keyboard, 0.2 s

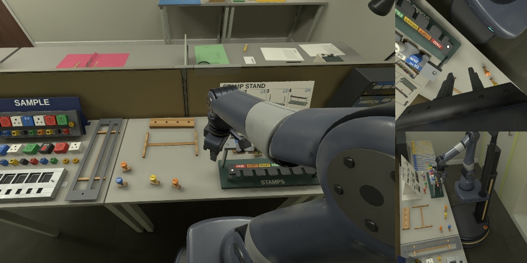R 64 500 327, 0 100 0, -50 0 -86, 36. Head -3 50. Camera 717, 0 77 64, 100 0 0

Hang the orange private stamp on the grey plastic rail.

> a45 f27 s10 q11
